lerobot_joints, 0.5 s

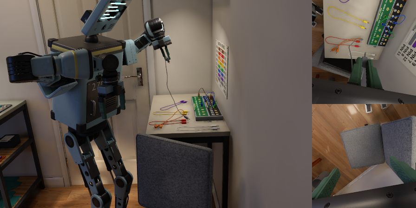R joints 132 58 -111 122 -75 86 -119, 377 -264 247, 0 0 -100, 1 100 0, 110. L joints 19 102 30 138 110 -92 -8, 297 347 363, 35 -1 -94, 82 49 30, 11. Torso joints 497. Base. Camera 1125 -1091 637, -51 80 -32, 85 52 -6
{"right_j1.pos": 132.0, "right_j2.pos": 57.8, "right_j3.pos": -110.9, "right_j4.pos": 122.1, "right_j5.pos": -74.6, "right_j6.pos": 85.7, "right_j7.pos": -118.6, "right_grip.pos": 100, "left_j1.pos": 19.2, "left_j2.pos": 101.6, "left_j3.pos": 30.5, "left_j4.pos": 138.1, "left_j5.pos": 109.8, "left_j6.pos": -92.0, "left_j7.pos": -7.9, "left_grip.pos": 10, "t1.pos": 497.5, "forward.pos": 0.0, "left.pos": 0.0, "turn_left.pos": 0.0}

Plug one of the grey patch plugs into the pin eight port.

{"right_j1.pos": 132.0, "right_j2.pos": 57.7, "right_j3.pos": -110.9, "right_j4.pos": 122.1, "right_j5.pos": -74.6, "right_j6.pos": 85.7, "right_j7.pos": -118.6, "right_grip.pos": 100, "left_j1.pos": 23.9, "left_j2.pos": 114.8, "left_j3.pos": 38.6, "left_j4.pos": 123.6, "left_j5.pos": 126.5, "left_j6.pos": -97.9, "left_j7.pos": -14.4, "left_grip.pos": 0, "t1.pos": 497.5, "forward.pos": 0.0, "left.pos": 0.0, "turn_left.pos": 0.0}
